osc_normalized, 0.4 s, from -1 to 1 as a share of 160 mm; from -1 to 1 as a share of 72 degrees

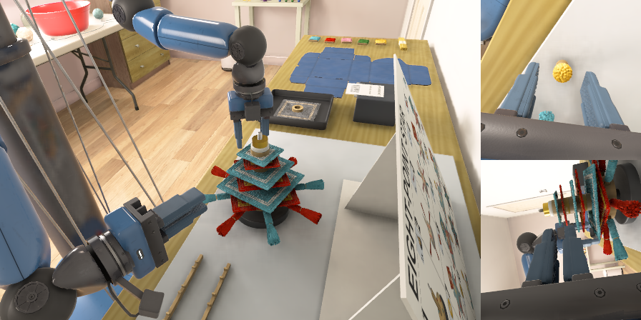R 471 -196 138, 47 88 0, 0 0 -100, 12. L 467 109 56, 0 0 -100, 91 41 0, 50. Base. Camera 664 -502 473, -28 75 -59, 95 31 -6

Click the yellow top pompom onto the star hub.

[0.000, 0.000, 0.000, 0.000, 0.000, 0.000, 0.75, 0.003, 0.008, -0.134, 0.000, 0.000, 0.000, 0.04, 0.000, 0.000, 0.000]
